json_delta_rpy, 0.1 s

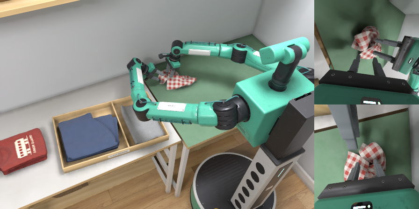R 683 192 858, 4 17 -98, 100 -4 4, 42. L 670 271 871, -13 -76 -64, -15 -62 77, 38. Base. Camera -495 904 2166, 57 -30 -76, -44 -90 3

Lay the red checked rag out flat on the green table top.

{"right": {"position": {"x": 0.2, "y": 0.1, "z": -4.1}}}
